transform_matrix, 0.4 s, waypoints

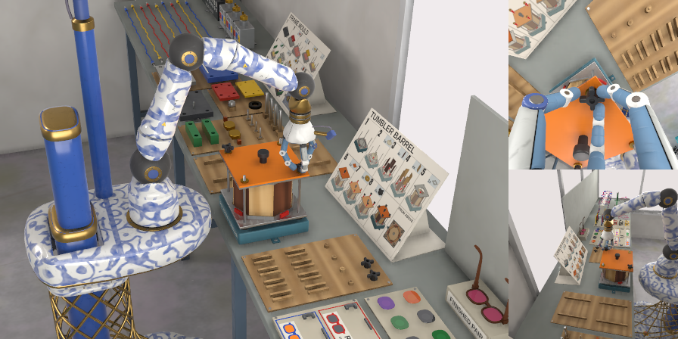R 475 -50 219, 0 0 -100, -91 -41 0, 27, tips 0 -30 145, 21 2 145, -4 13 143. Base. Camera -225 -1748 1349, 27 80 -53, 95 -32 0
matrix: 0.412 -0.911 0.000 0.475 -0.911 -0.412 0.000 -0.050 0.000 0.000 -1.000 0.219; gripper: 0.027; thumb: 0.000 -0.030 0.145; index: 0.021 0.002 0.145; middle: -0.004 0.013 0.143
base: 0.000 0.000 0.000

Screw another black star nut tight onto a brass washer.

matrix: 0.422 -0.906 -0.001 0.475 -0.906 -0.422 0.001 -0.047 -0.001 0.000 -1.000 0.220; gripper: 0.062; thumb: 0.000 -0.038 0.147; index: 0.033 0.020 0.146; middle: -0.032 0.018 0.146
